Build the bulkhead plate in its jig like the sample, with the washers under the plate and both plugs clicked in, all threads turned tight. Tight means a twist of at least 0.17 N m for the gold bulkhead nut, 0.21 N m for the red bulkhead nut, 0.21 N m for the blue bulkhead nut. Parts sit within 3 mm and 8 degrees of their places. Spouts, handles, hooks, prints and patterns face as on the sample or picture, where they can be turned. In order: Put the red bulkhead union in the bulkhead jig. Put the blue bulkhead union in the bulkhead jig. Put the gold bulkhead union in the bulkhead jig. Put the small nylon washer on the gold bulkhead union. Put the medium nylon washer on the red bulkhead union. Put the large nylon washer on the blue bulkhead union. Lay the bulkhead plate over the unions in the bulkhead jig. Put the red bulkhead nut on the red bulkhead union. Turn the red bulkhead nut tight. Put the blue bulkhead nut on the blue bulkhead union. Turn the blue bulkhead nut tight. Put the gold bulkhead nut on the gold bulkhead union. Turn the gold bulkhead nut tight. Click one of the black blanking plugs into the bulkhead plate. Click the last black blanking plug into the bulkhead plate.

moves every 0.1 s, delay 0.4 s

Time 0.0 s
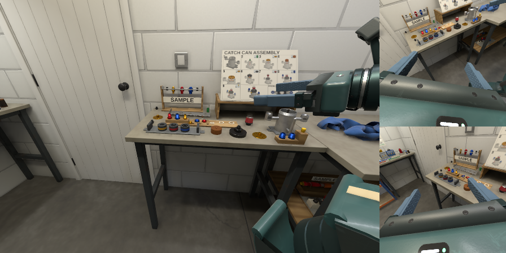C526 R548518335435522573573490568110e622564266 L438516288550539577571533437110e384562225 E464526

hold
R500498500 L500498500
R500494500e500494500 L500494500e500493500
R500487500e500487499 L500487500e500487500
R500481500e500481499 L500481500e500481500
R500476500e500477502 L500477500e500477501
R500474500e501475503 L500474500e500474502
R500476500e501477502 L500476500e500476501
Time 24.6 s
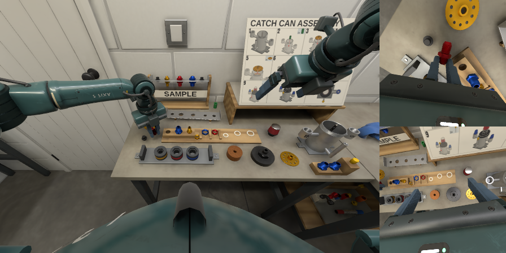C545 R564555336494587549599500511110e629528272 L467609346500600500582500557017e407540303 E500546

L500504500
L500503500500501500510
L500502500500501500508
hold
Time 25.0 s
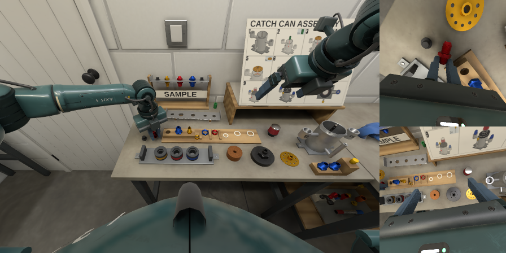C545 R564555336494587549599500511110e629528272 L467614346500600500582500557017e407541303 E500546

hold
hold
hold
L500498500
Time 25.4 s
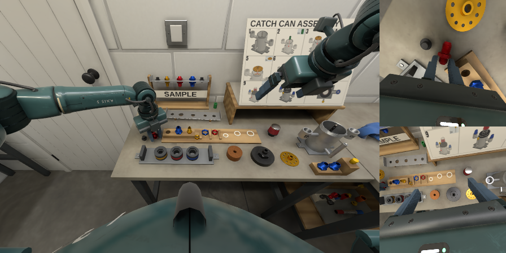C545 R564555336494587549599500511110e629528272 L467615346500600500583500556025e407542303 E500546

L500493500
L500487500
L499483501498500498500
L498483502495500496510
L497487504490499493500
L496490505486500491500
L494494508482500489500
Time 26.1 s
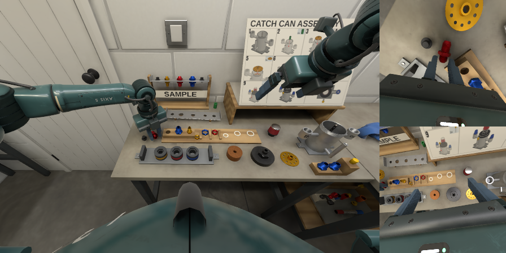C545 R564555336494587549599500511110e629528272 L467612346500600500583500556025e407541303 E500546

L493495511480500487500
L493497511480500486500
L494498509482500487500
L496499506485500489500
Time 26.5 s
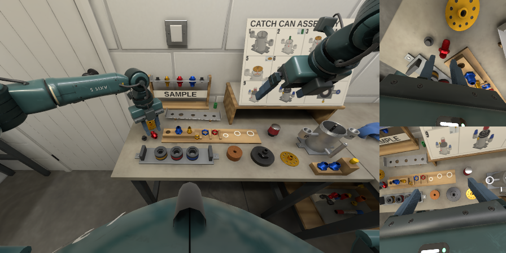C545 R564555336494587549599500511110e629528272 L466606348510599487582500557035e407541303 E500546

L498499504488500492500
L498500502491500495500
L499499501495500497500
L500500500498500498500
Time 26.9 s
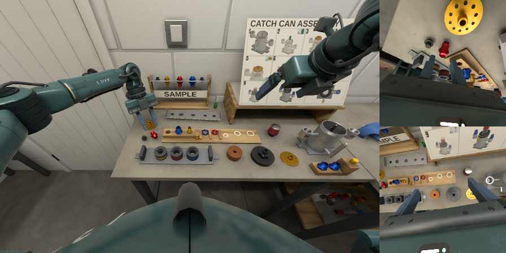C545 R564555336495587549599500511110e629528272 L463604352528587459582500557035e415546307 E500546

L500500500
hold
hold
hold
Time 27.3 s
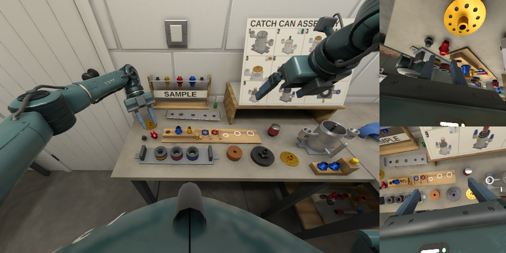C545 R564555336495587549599500511110e629528272 L462604353536577448583500556035e424549310 E500546

L500505500499501501493
L501511499
L502515499500502500500
L501515499500502500500
L500513500
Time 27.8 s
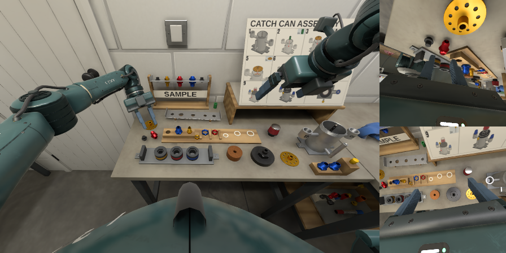C545 R564555336494587549599500511110e629528272 L462604353537577448583499556035e424550310 E500546

L500511500
L500509500
L500508500
L500507500
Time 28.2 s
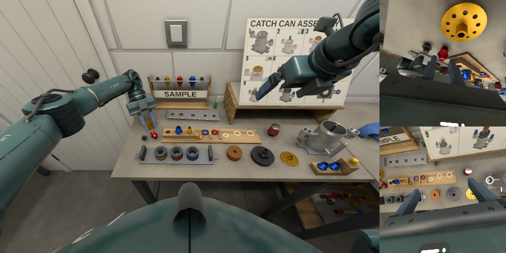C545 R564555336495587549599500511110e629528272 L463609353535577446584500554028e428552310 E500546

L500506500
L500504500
L500502500
L500501500
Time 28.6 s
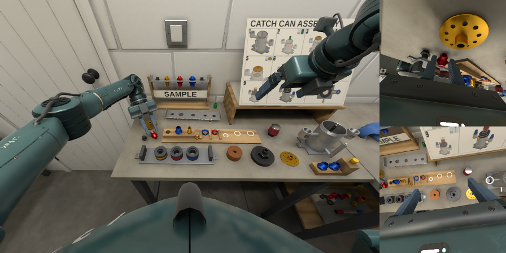C545 R564555336495587549599500511110e629528272 L463613353535576446584500554028e431554310 E500546

L500501500500500500472
hold
hold
hold
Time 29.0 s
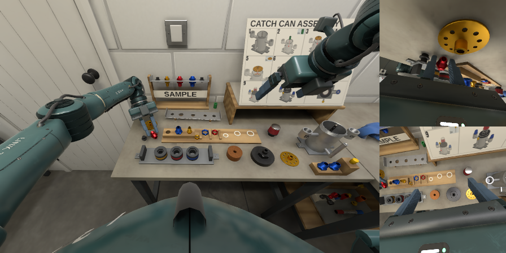C545 R564555336494587549599500511110e629528272 L463615353535577446584500554028e432555310 E500546

hold
hold
L500492501
L500483500500501500500
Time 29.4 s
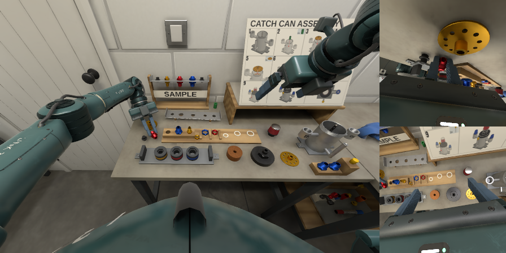C545 R564555336494587549599500511110e629528272 L463615353535577446584500554017e432556310 E500546

L501477498502502501500
L503478495504505503500
L503482494509510505500
L503489493514515507500
L504491492519519507500
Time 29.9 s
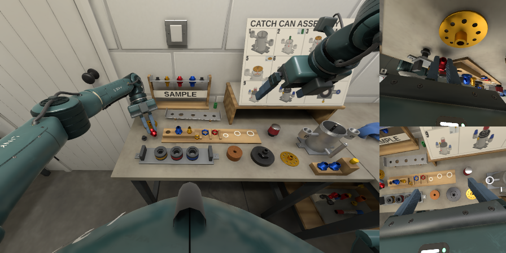C545 R564555336494587549599500511110e629528272 L463611353534577446585500553017e430554310 E500546

L506490490523522507500
L510490487526525506500
L513490485528527504500
L516491482529528501500
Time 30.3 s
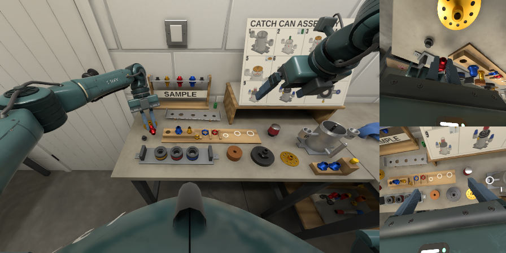C545 R564555336494587549599500511110e629528272 L464604350518587455592500538017e421547309 E500546

L519492481529527497500
L521493480529528494500
L522493481528528492500
L523494481527528489500
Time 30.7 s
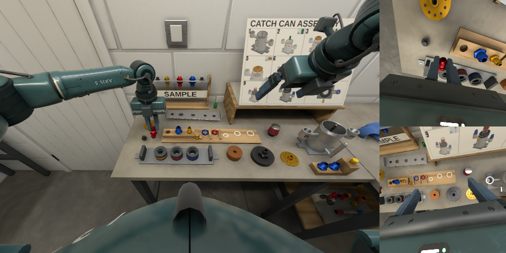C545 R564555336494587549599500511110e629528272 L468600345500600491600500501017e410538305 E500546

L523495481526527486500e472510478
Re500503501 L521495482523526484500e471514473
L519496484521526483500e472519470
L515497488518522483500e475518470
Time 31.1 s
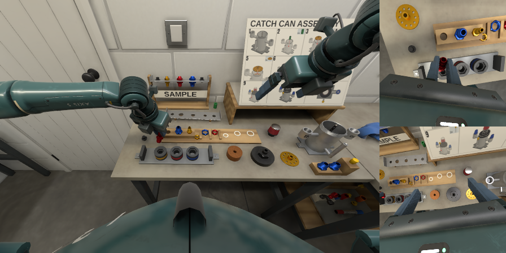C545 R564555336494587549599500511110e629528272 L478597336514594532592500460017e399536298 E500546

L512498490514519484500e481514474
L509498493510516487500
L506499495508513489500
L504500497505509492500
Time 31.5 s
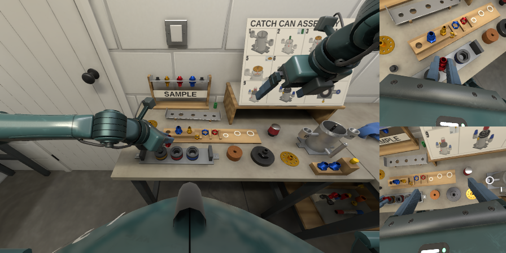C545 R564555336494587549599500511110e629528273 L486595329550572548570500428017e388542287 E500546

L502501498503505495500
hold
hold
L500500500
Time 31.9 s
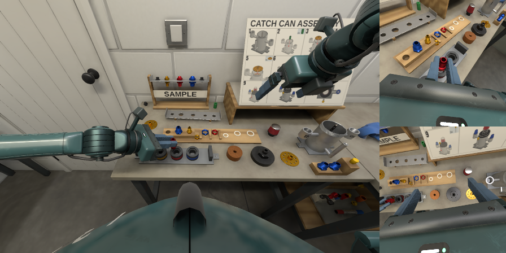C545 R564555336494587549599500511110e629528272 L490594326572553544552500415017e381547278 E500546

hold
L500501500
L502504500500500499500
L504508501501500497500
L504510501502500497500
L503511501502500497500e501519495
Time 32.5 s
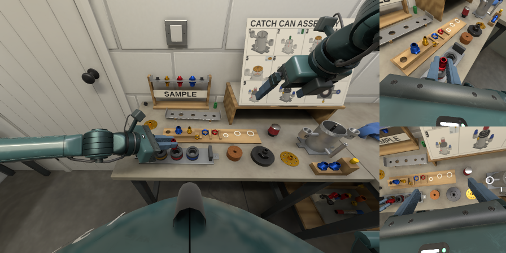C545 R564555336494587549599500511110e629528272 L490594326575550543550500413017e381548276 E500546

L502512500e501517495
L500513500e501513496
L500510500e501510497
R500500500 L500509499e501509497
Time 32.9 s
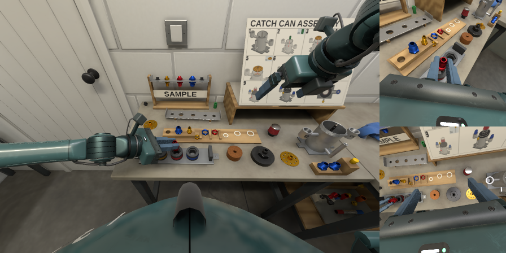C545 R564555336494587549599500511110e629528272 L492597326576548544550500413017e381552276 E500546

L500510500e501509497
L501507501e502508498
L500504500e501505498
L500504500e501505498
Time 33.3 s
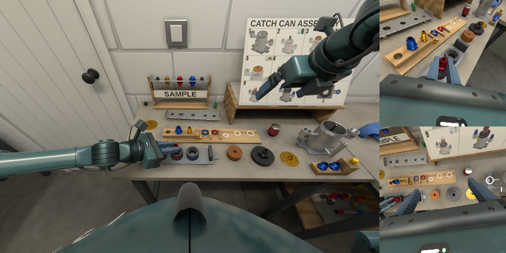C545 R564555336494587549599500511110e629528273 L492602326577546544550500413017e382558274 E500546

Le501504499
hold
hold
hold
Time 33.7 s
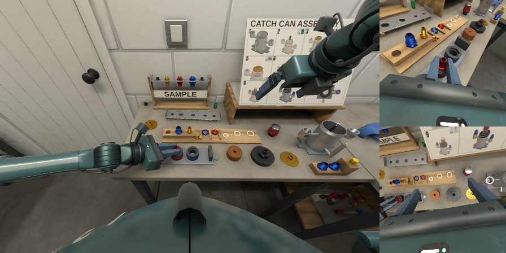C545 R564555337494587549599500511110e629528273 L492604326577546544550500413017e382561273 E500546

L501499500
L501494500e499498500
L501488500e498497499
L500484500e498495499
L500484500e498492501
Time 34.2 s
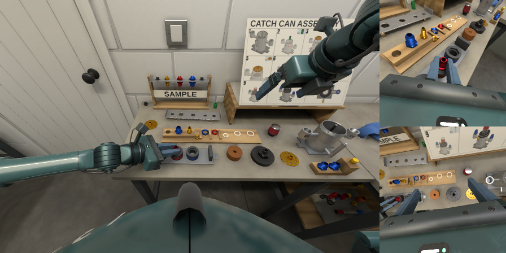C545 R564555337494587549599500511110e629528273 L492604326577545544550500413017e382562273 E500546

L500485500e498492501
L500487500e498493501
L500489500e499494501
L500493500e499495501
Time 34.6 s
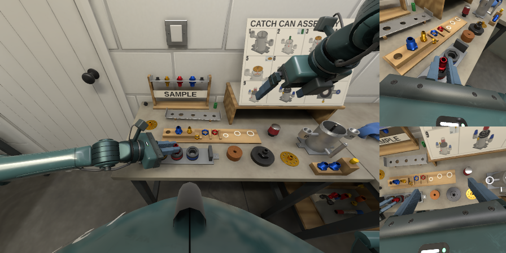C545 R564555336494587549599500511110e629528273 L492600326577546544550500413017e381560273 E500546

Le499498500
hold
hold
L500504500500500499500
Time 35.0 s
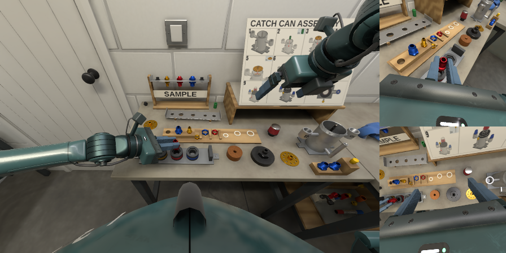C545 R564555336494587549599500511110e629528273 L492595326577546544550500413017e381557273 E500546

L500508500501500498500
L501511500502500497500
L501512500
L500512500501500499500e502514494
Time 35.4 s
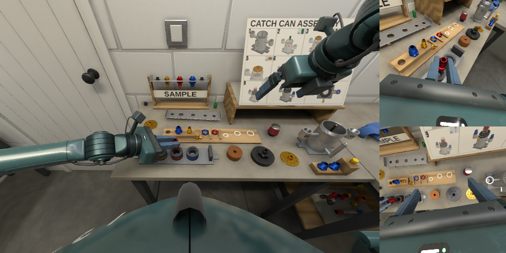C545 R564555336494587549599500511110e629528273 L492594326577546544550500413017e381557273 E500546

L499512500e501513493
L500511499e502510496
L500509500e502508497
L500510500e502508497
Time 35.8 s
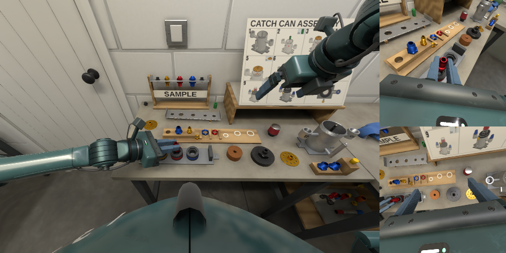C545 R564555336494587549599500511110e629528273 L492599326578543545550500413017e381561272 E500546

L501511501e503507499
L501505500e501504499
L501503500e501503500
L501504500e501502500
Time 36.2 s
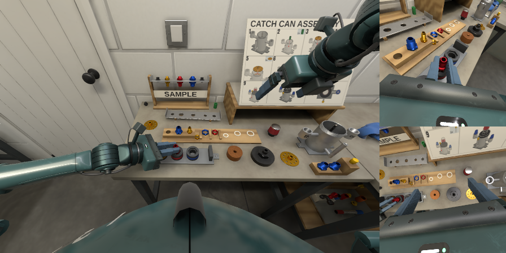C545 R564555337494587549599500511110e629528273 L492603326579542545550500413017e382565269 E500546

Le501502500
hold
hold
L501499500
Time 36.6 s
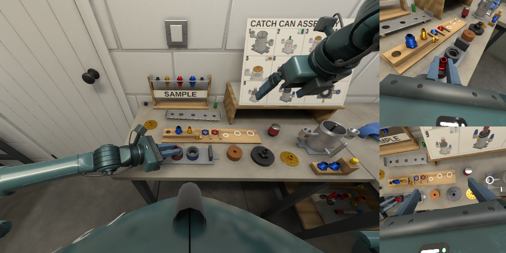C545 R564555336495587549599500511110e629528273 L492604326579542545550500413017e382567269 E500546

L501494500
L501487500
L501484500
L501484500
L500485501
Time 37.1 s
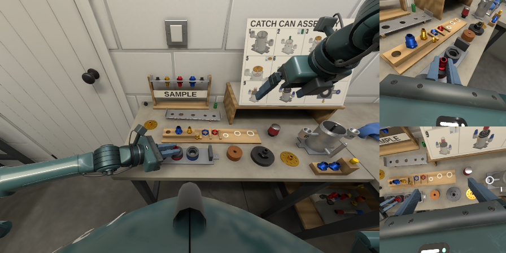C545 R564555336494587549599500511110e629528273 L492604326579542545550500413017e382567269 E500546

L500486500
L500489500
L500493500
hold
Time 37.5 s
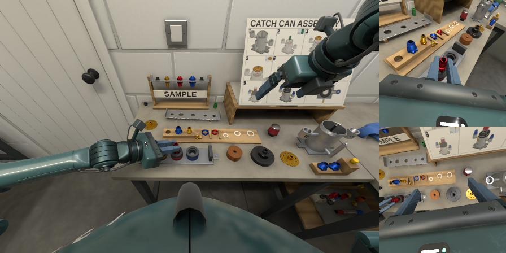C545 R564555336494587549599500511110e629528273 L492599326579542545550500413017e381564269 E500546

hold
hold
L499504500
L499508500500500499500
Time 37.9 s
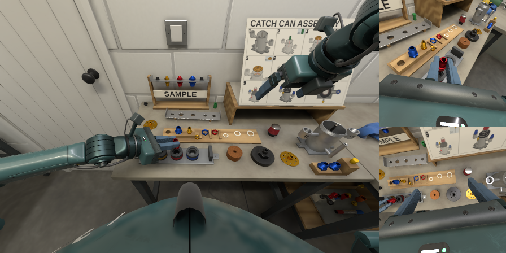C545 R564555336494587549599500511110e629528273 L492594326579542545550500413017e381562270 E500546

L499511500
L500513500
L500513500
L500512500
L500510500
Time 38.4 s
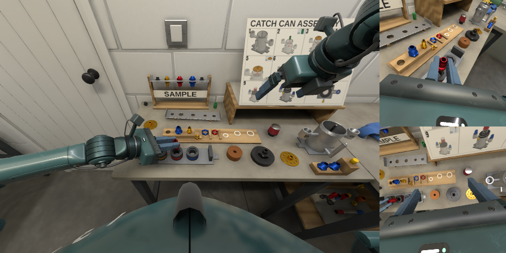C545 R564555336494587549599500511110e629528273 L492595326579542545550500413017e381563269 E500546

L500509500
L500508500
L501509500
L500505500
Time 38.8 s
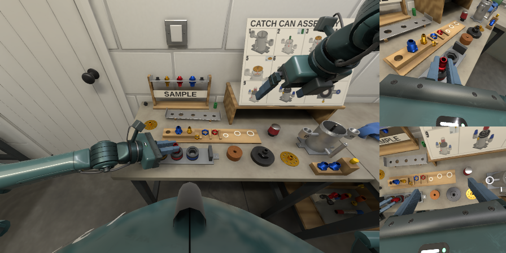C545 R564555336494587549599500511110e629528273 L492601326579542545550500413017e381566268 E500546

L500503500
L500503500500500500500
hold
hold
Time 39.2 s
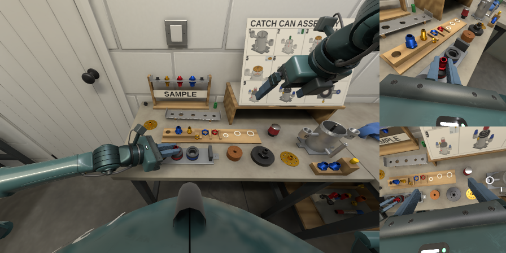C545 R564555336494587549599500511110e629528272 L492604326579542545550499413017e382568268 E500546

L500503500500500500510
hold
hold
hold
L500496500
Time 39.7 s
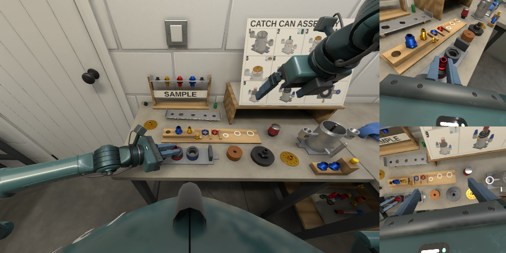C545 R564555337494587549599500511110e629528273 L492604326579541545550500413017e382568268 E500546

L500488500
L500481502499499501500
L500478505498497502500
L501481510497493505516
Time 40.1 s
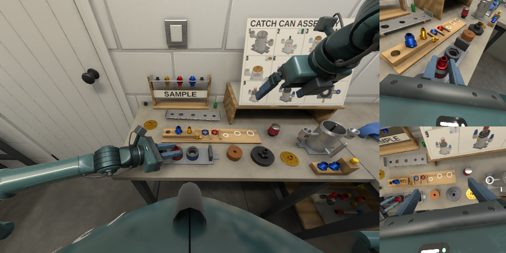C545 R564555336494587549599500511110e629528273 L492605326579541545550500413027e382568268 E500546

L501487514495487508500
L500492521492482510500
L500494529489478512500e529506537
L500497534487476513500e536502544
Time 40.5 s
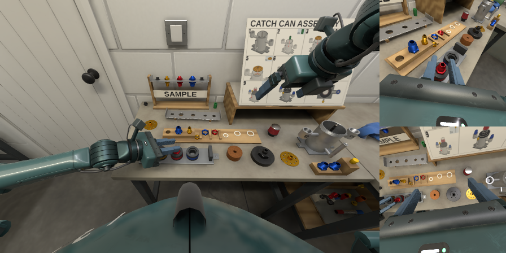C545 R564555336494587549599500511110e629528273 L492598327578543546552499414027e381566269 E500546

L501500534486475512500e542499544
L501503531485476510500
L500505527485477509500
L499506519486480507500
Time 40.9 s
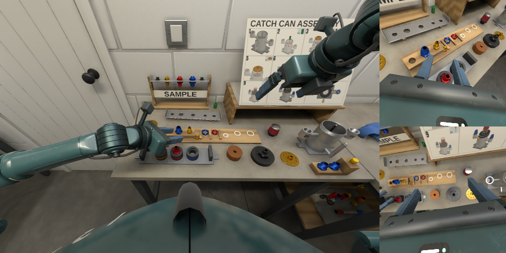C545 R564555336495587549599500511110e629528273 L492594336557559557571499430043e390569279 E500546

L499505512488483505500
L499505506492487503500
L499505503495492502500
L499504502497496501500
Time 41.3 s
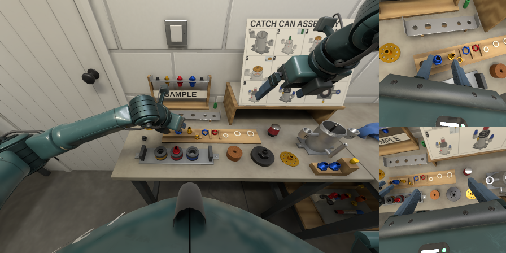C545 R564555336495587549599500511110e629528273 L492595349526578556591499459043e407568296 E500546

hold
L500500500
hold
hold
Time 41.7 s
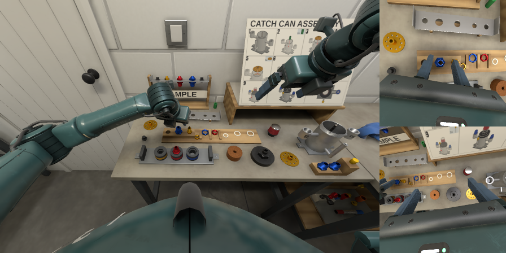C545 R564555336495587549599500511110e629528273 L492597353511586549598500478043e416567302 E500546

L499506500500500501493
L499511500
L499512500
L500511500
L500510500
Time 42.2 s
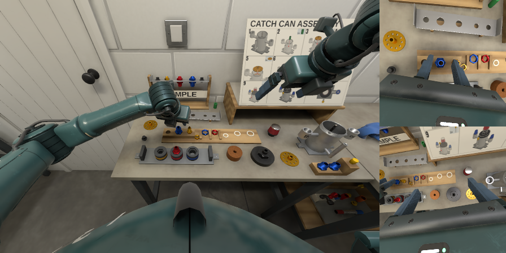C545 R564555336494587549599500511110e629528273 L492597353511587548598500479043e417567302 E500546

L500509500
L500507500
L500505500
L500504500
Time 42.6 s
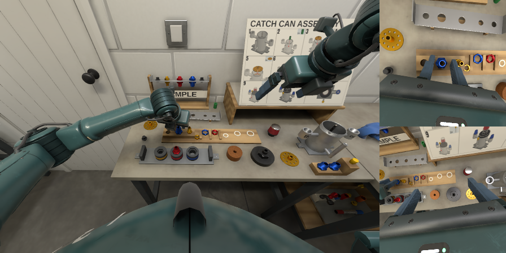C545 R564555336494587549599500511110e629528273 L492603353510587548598500479036e417569301 E500546

L500503500
hold
hold
L500500499500500500464
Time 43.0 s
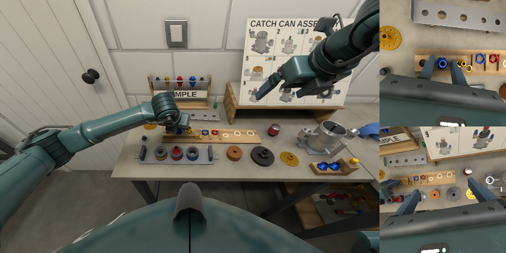C545 R564555336494587549599500511110e629528272 L492605353510587548598500479036e417570300 E500546

hold
hold
hold
hold
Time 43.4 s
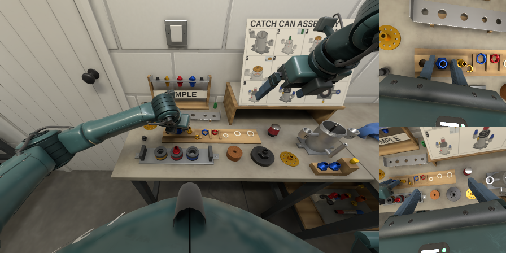C545 R564555336494587549599500511110e629528273 L492606353510587548598500479036e417571300 E500546

hold
L500492500
L501483499
L505476492
L510475483
L517480470
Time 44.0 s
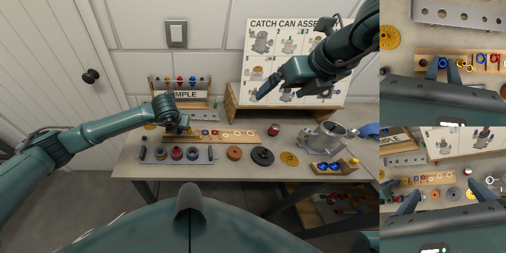C545 R564555336494587549599500511110e629528273 L492606353510587548598500479020e417571300 E500546

L522488460
L524496457e517491510
L523502459e515481513
L516506469e513486509
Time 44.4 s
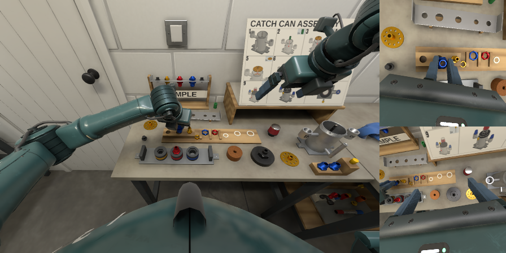C545 R564555336494587549599500511110e629528272 L494597349510587548598500479020e418568302 E500546

L510508480e510498503
L505505492e505504500
L502502498
hold
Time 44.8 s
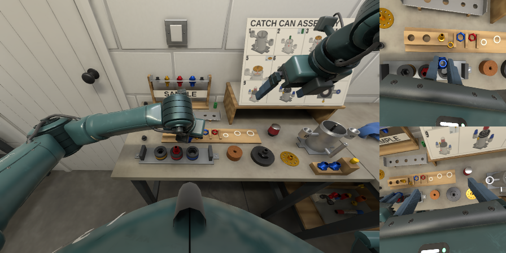C545 R564555336495587549599500511110e629528273 L504594332510587549598501479020e425564306 E500546

L499500500500499500500
hold
L500500500
hold
